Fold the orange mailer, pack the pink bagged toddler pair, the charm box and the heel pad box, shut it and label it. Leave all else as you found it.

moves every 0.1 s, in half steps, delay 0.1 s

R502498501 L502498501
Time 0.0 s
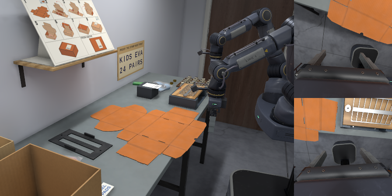C521 R596606594500600500527500596110e662518625 L569620482500600500527500596110e638522487

R502492501 L502492501
R504480502e500482500 L502478501e500482500
R504464502e500464500 L504464502e498464499
R502458501e498456499 L504456502e497456501
R502466501e496464500 L504466502e496464500
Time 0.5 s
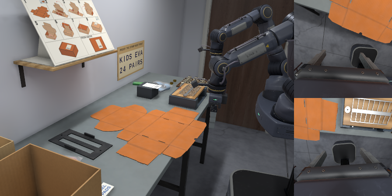C521 R596600594500600500527500596110e662514625 L569614482500600500527500596110e638518487

R502480501e497478501 L501478503e496478500
hold
L502498501
hold
hold
hold
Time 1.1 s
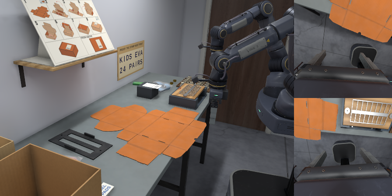C521 R596597594500600500527500596110e662509624 L569611482500600500527500596110e637513487

B501502499
B503508497
B507516495
B510525492
B513532489
B516539486
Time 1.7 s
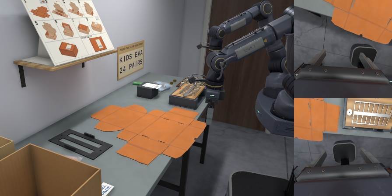C521 R592597590500600500528500596110e658509620 L564611479500600500528500596110e632513483

R503498499 B519544485
B522551483
B523554482
B525559480
B527563478
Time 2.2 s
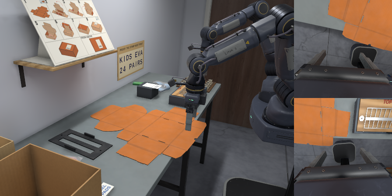C521 R577597576500600500534500594110e645509601 L542611466500600500534500594110e610513466

B527563478
B528564478
B528564478
B527564478
B526561479
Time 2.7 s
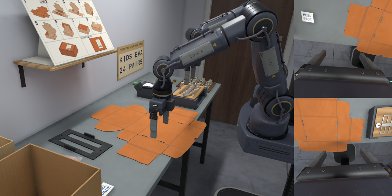C521 R552597555500600500542500591110e620509572 L507611450500600500542500591110e571513441

B524556481
B523553482
B520548484
B518541486
B515535488
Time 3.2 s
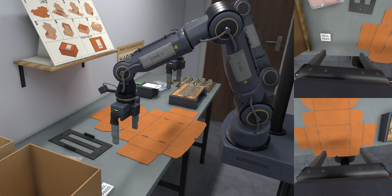C521 R531597541500600500548500588110e601509554 L479611439500600500548500587110e545513427

B512529490
B508521493
B505513495
hold
hold
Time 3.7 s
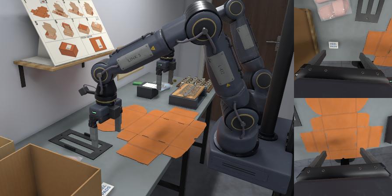C521 R523597536500600500551500586110e595509548 L468611435500600500551500586110e535513422

hold
hold
hold
R504506510500500500460 L507502516500500500460
R508516523499500502460 L513506536500500500460
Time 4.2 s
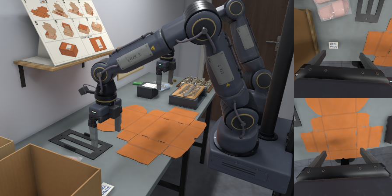C521 R523597536500600500551500586110e595509548 L468611435500600500551500586110e535513422

R513530542497500501460 L520514562502500501460
R515542558497500501500 L526520584503500499500
R517550570497500501460 L529522598503500499460
R518552572497500501460 L530524601503500499468
R518554572498500504471 L531524604503500499500
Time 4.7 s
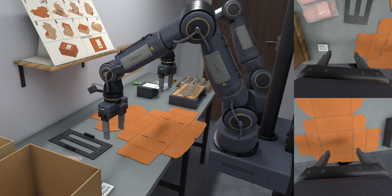C521 R526606548500600498551502586079e595511554 L473615453501600501551498586067e533513427

R519552570498500504500 L531524599503500499500
R518554572 L532524602503500499500
R514556571497502501500 L531524599503500499500
R507560568497502503500 L528526600504500500500
R500564563497500503500 L526532599
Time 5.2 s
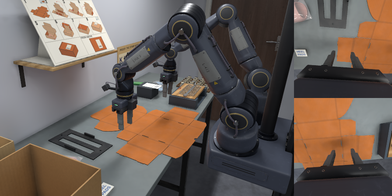C521 R530622568498600496551504586050e594516564 L481623481502600503551496586050e527516439

R491570555 L515544595503502497500
R479572545499500502500 L500554584503502497500
R470570535497500501500 L480570563504500500500
R468564526 L465578544504500500500
R476550516499500502500 L464572524
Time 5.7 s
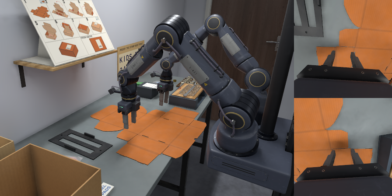C521 R526641582497600493551508586050e584529573 L483636505504600506551493585050e518526456

R486536507 L473554513
R494526504 L484540507502500501500
R498524499 L492530503
R498522499 L499526502
R501518498 L503522499
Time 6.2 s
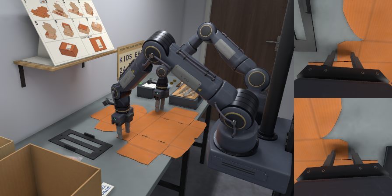C521 R522653585496600493551508586050e578538576 L476652509505600507552491585050e510539462

R500512500 L501512498
hold
R500512500497500501500
hold
L503510499
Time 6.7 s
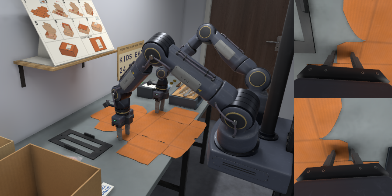C521 R522653585496600493551508585049e577539576 L476653509504600507552492585049e510539463

R501510498 L504510502
R500508496 L506508502
R499506493 L507506505
R498504488 L508504506
R496502488 L510502508
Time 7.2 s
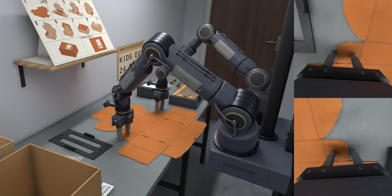C521 R521653584496600494552507585051e577538576 L476653510503600506551493585051e510539464

R495500485 L511500509
R497492486 L511492509
R499484491 L508484506
R499472493 L507472505
R497464490 L508462508
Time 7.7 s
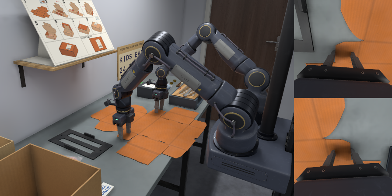C521 R521651583496600493551508585050e577537575 L477651511504600507551492585050e511538463

R494458482 L512456513
R489454478 L514454519
R485456472 L517456527
R487464473 L516464524
R503496499 L502498501
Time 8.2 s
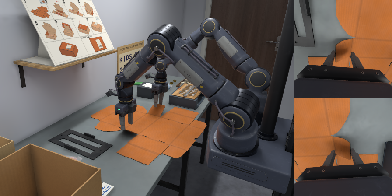C521 R519640579496600493551508585050e580532572 L480640514504600507551492585050e515532463

R518532525 L485534472
R520558530 L483558467
R513562516 L491560481503500499500
R503532499496500505500 L503532499505500498500
R495496487491500507500 L509496510509500495500
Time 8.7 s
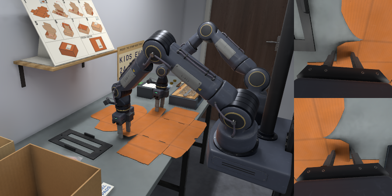C521 R521651583495599491551511585050e579537576 L477651510506599509551489585050e510538462

R492472482488500508500 L513472516514500493500
R491466481485500509500 L512466518516500492500
R485460472484500508500 L518460525516500492500
R481460466484500508500 L523460533515500491500
R477464460488500508500 L527464539512500492500
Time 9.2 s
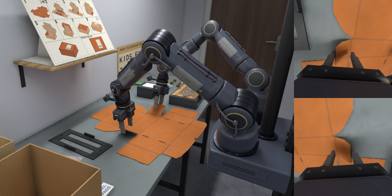C521 R518643578488597480550523583050e583535579 L480643515512597520550477583050e510536456

R475470455491500507500 L529470544511500494500e499502497
R473478450489500506500 L530480547511500494500
R473488450489500506500 L529488546512500492500
R471500449486500507500 L531500550512500492500
R474512453485500509500 L530512547514500493500
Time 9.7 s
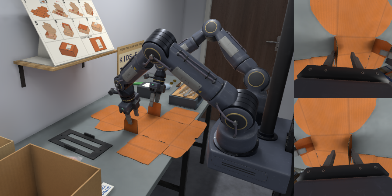C521 R510638565481593468548537580050e583535579 L488638529519593531548463580050e510537456

R478524463485500509500 L523522538514500493500
R484530470488500508500 L519528527515500491500
R489532478489502506500 L514530519512500492500
R495526485491500505500 L508528512509500495500
R499524493494500504500 L506524507507500499500
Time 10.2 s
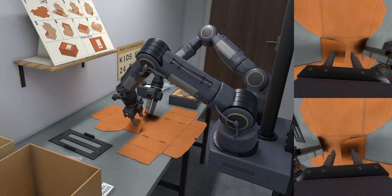C521 R506645558476588459546547575050e580542582 L493645536525588541545452576050e506543456

R500520496497500503500 L503520503504500500500
R501512498 L502512501
R501506498
hold
hold
R504492506505500498500 L497492492495500502500
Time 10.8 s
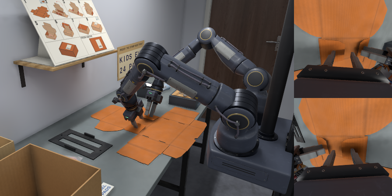C521 R505648557474587458545550574049e580545584 L493648537525587543545450574049e504547456

R511476515512500492500 L492476484486500507500
R519464527521500487500 L484464470479500513500
R528460537528500484500 L483460458473500517500
R541472536530500484500 L488472445471500518500
R558486528528500484500 L502486436472500516500
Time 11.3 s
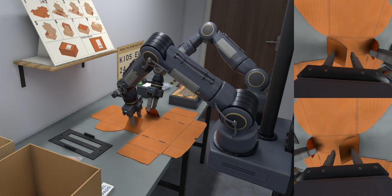C521 R509642563483594471549534581050e580536577 L490642531517594530548466581050e510537460

R580498505521500487500 L534498428478500511500
R597504484512500492500 L562504422486500507500
R605508476508500497500 L572508419493500506500
R607512477505500498500e539466494 L573512418494500504500
R607516477503500497500e536472497 L570516419495500502500
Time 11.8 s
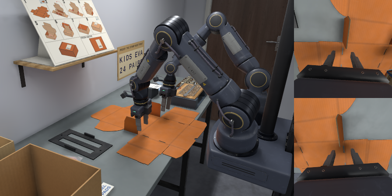C521 R531641563492599487551515585050e587523568 L500641511507599513551485585050e521524457

R606516479504500495500e530476491 L568516418496500500500
R607516477 L572516415496500500500
R606516479503500497500 L571516417495502502500
R594516482505500498500 L561516430
R573516485 L547516444497500501500
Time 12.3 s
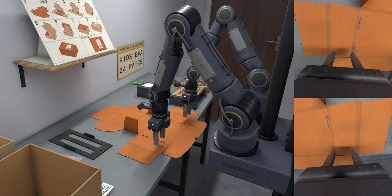C521 R560646557494599491551511585050e596516566 L519646488505599509551489585050e528516452

R548520489 L531520461
R524522495501500498500 L517522481
R510524497 L508524492
R503522497 L505522498
R503514499 L503514499499500502500
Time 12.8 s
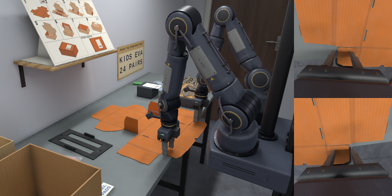C521 R571651555495600492551509585050e592517564 L526651479505600508551491585050e527517455

hold
hold
hold
hold
R499498497 L503502503
R498498495 L505502504
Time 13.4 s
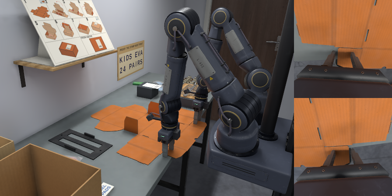C521 R572653555495600492552509585050e590518564 L526653479504600507551492585050e527518458

R499498493 L506502507
R499498493 L509502510
R499498493 L511500511
L510500508
R500492496 L507492505
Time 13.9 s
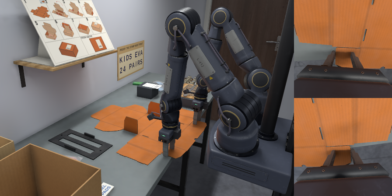C521 R571653553496600493552509585050e589518562 L527653481504600507552492585051e528518460

R500482496 L505484504
R497472492 L506474507
R496466490 L507466509
R492460484 L509458515
R489458480 L511456520
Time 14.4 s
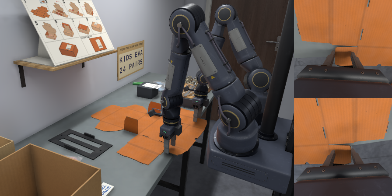C521 R571647552496600493552508585051e596513560 L528647481504600507551492585051e534513454

R485458474 L515458526503500499500
R485466474 L515466526
R500498500 L500498500
R518532529 L484534472
R519558532 L482558469
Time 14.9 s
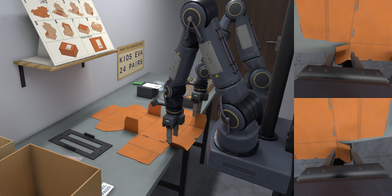C521 R569640549496600493551508585050e601510558 L530640485504600507551492585050e538510451

R512562518 L491562481
R502534501494500504500 L501534498505500498500
R495498487491500507500 L511496511511500494500
R492474482488500508500 L513474516514500493500
R491466479485500509500 L513466516515500491500
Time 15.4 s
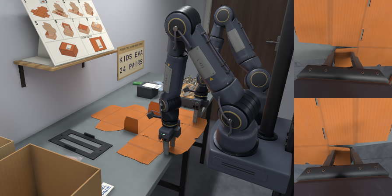C521 R570649552493599488551514585051e597516568 L528649482508599512551486585051e527516450

R485462474485500509500 L515462526516500492500
R481460466485500509500 L520460534516500492500
R479464461486500507500 L525466539512500492500
R475470455488500508500 L527470544511500494500
R472480452489500506500 L530478547511500494500
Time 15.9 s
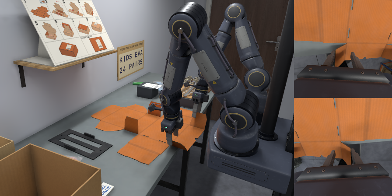C521 R566640545486596477550527582050e608514571 L532641488514596523549473583050e529515439

R471488449489500506500 L531486550512500492500
R472500452488500508500 L530502549514500493500
R473512454485500509500 L527514544514500493500
R479524461485500509500 L525522539515500491500
R483530467485500509500 L520528530515500491500
